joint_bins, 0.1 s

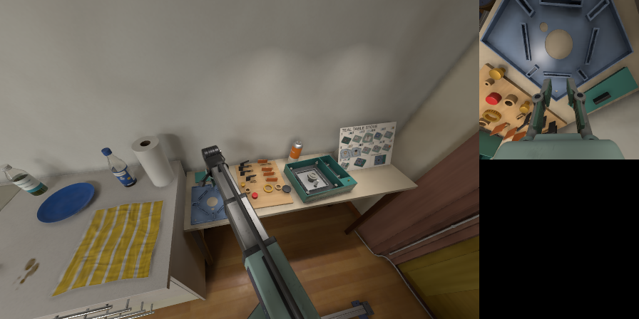R joints -73 92 137 137 0 -92 53, 270 699 83, 1 -1 -100, -33 94 -1, 27. Torso joints 596. Base. Camera 10 231 789, 48 53 -70, 74 -67 0

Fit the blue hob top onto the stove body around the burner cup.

123 127 131 131 128 128 137 73 128 128 128 128
